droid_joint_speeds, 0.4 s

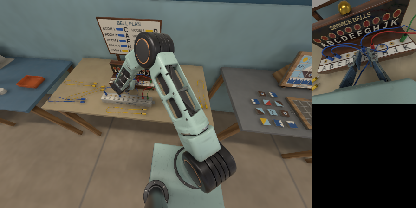R joints -34 56 23 96 -111 50 -43, 581 409 72, 79 3 -62, 1 -100 -4, 23. Torso joints 404. Base. Camera -10 144 687, 54 7 -84, 13 -99 0

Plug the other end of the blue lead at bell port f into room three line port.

[0.00, -0.50, 0.14, 0.39, 0.41, 0.08, -0.16, 0.84, 0.000, 0.000, 0.000, 0.000]
